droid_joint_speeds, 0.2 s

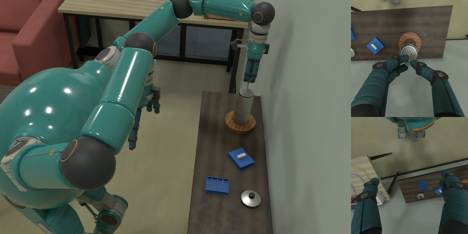R joints 151 54 -69 113 134 -98 8, 303 -31 296, 0 0 -100, 0 100 0, 126, tips 0 -75 146, 12 74 147, -12 74 147. L joints 149 86 -110 80 -64 98 116, 530 396 224, -1 -3 -100, -10 99 -3, 3, tips 0 11 145, 12 -9 147, -12 -10 146. Torso joints 378. Base. Camera 582 -670 950, -21 71 -67, 95 31 3

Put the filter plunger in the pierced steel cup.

[0.00, 0.00, 0.00, 0.00, 0.00, 0.00, 0.00, 0.00, 0.000, 0.000, 0.000, 0.000, 0.000, 0.000, 0.000, 0.000, 0.000, -0.09, 0.01, -0.02, 0.06, -0.01, -0.08, 0.02, 1.00, 0.000, 0.000, 0.000, 0.000, 0.000, 0.000, 0.000, 0.000, 0.000, 0.000, 0.000, 0.000, 0.00]
